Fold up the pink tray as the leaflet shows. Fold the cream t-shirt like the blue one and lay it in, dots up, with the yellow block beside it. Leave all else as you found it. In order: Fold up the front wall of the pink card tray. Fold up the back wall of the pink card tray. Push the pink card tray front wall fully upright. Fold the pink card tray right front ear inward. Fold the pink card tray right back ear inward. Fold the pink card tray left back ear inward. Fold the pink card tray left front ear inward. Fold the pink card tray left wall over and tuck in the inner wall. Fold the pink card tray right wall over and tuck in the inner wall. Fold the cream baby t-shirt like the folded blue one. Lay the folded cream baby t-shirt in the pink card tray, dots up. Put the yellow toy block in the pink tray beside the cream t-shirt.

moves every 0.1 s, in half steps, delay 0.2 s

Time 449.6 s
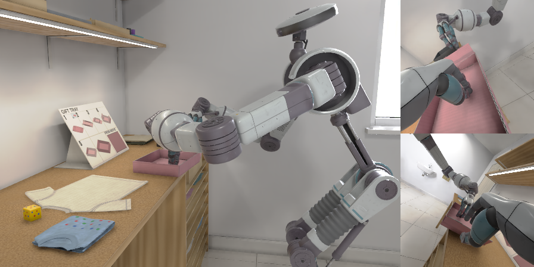C510 R489579694483585450473447419036t521530653i530586654m506586654e603594749 L469601633503599515480515403000t518443650i530436654m504439653e512548502

hold
hold
R499502498
hold
hold
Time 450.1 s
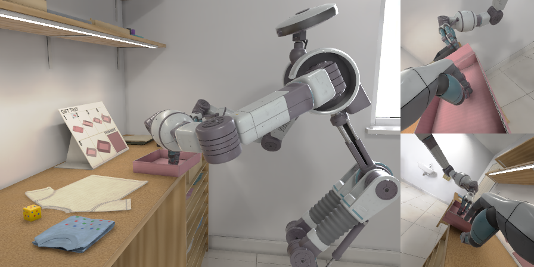C510 R489581696483585450473448419036t521530653i530586654m506586654e603594749 L469601633503599515480515403000t518443650i530436654m504439653e512548502

R499516498
R497530497
R495534491
R493526488
R491516476
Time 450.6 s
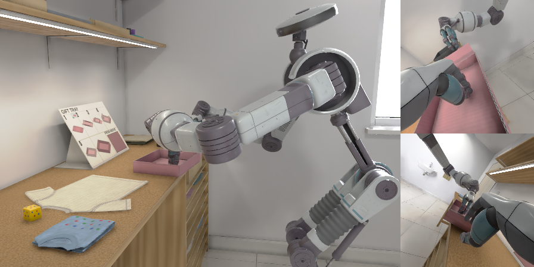C510 R489585695483585450473448419036t521530653i530586654m506586654e604596748 L469601633503599515480515403000t518443650i530436654m504439653e512548502

R488506466
R485494460
R484488456
R481486448
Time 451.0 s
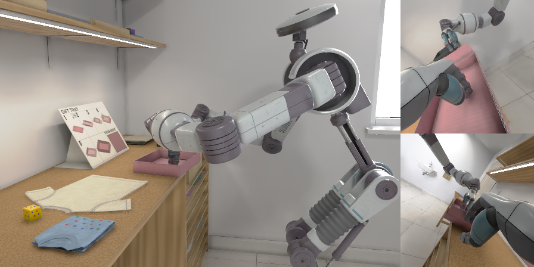C510 R488587691483585450473447420035t521530653i530586654m506586654e603597746 L469601633503599515480515403000t518443650i530436654m504439653e512547502

R478488445
R480492447
R482496450
R484502459503500500500
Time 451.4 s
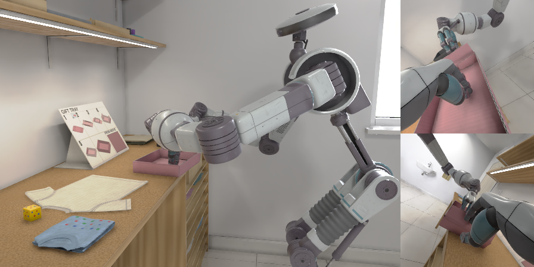C510 R484583680483585450473447419035t521530653i530586654m506585654e596598742 L469601633503599515480515403000t518443650i530436654m504439653e512548502

R488506466504500499500m500502501
R490512472507500496500
R490516472512500495500i500504501
R490520475516500494500i500505501m500503501
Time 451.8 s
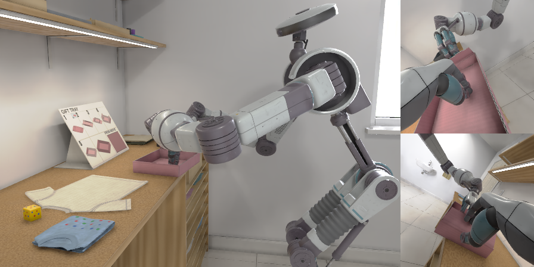C510 R481584672484586452472450418034t521530653i530583654m506585654e592598740 L469601633503599515480515403000t518443650i530436654m504439653e512547502

R493522479518500493500
R495518488512500495500i500505501m500504501
R496510495506500498500i500501500
Ri500499500
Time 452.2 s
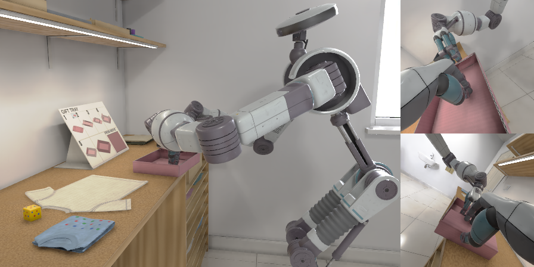C510 R480587668487591461471459414035t521530653i530586655m506585654e589597741 L469601633503599515480515403000t518443650i530436654m504439653e512547502

Rm500504501
hold
R499510498506500498500i500499500m500504502
R497518497515500496500
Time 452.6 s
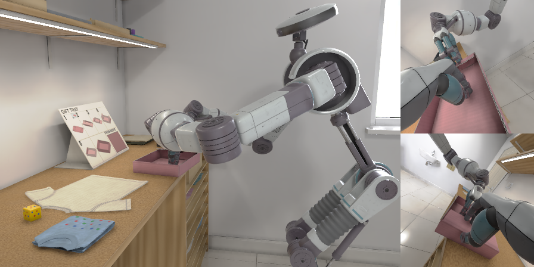C510 R480587668487592463470461413036t521530653i530587655m506586654e588596741 L469601633503599515480515403000t518443650i530436654m504439653e512548502

R499526496524500491500e475484505
R499528496531498487500
R497526497531498487500m499501500
R498522501530500489500m500499500
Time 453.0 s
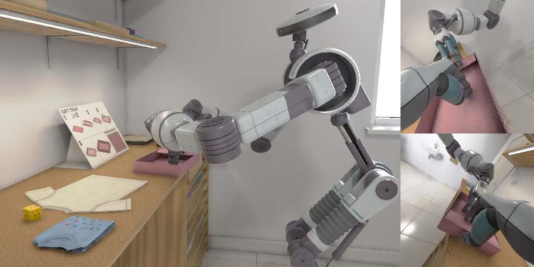C510 R480591668491596474469473409037t521530653i530586655m506589655e585594742 L469601633503599515480515403000t518443650i530436654m504439653e512548502

R500522503526500491500
R499522506524500491500m500498500
R499522506516500492500m500497500
R501518507509500495500
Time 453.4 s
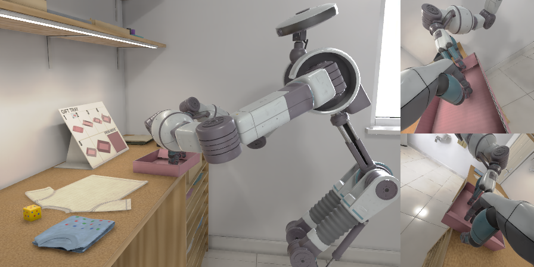C510 R480595668497600494468494405038t521530653i530587655m506589655e578589743 L469601633503599515480515403000t518443650i530436654m504439653e512547502

R501514507m500497499
hold
Ri500498500m500497499
hold
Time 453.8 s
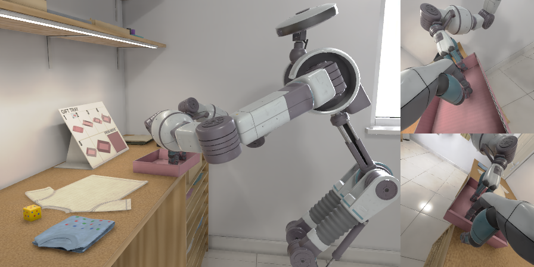C510 R480597670500600500468500405037t521530653i530587655m506587655e576588743 L469601633503599515480515403000t518443650i530436654m504439653e512548502

hold
Rt500502500i500499500m500499500
R500504503t500504500
Rt500504500m501500500
Rt500504500m500499500
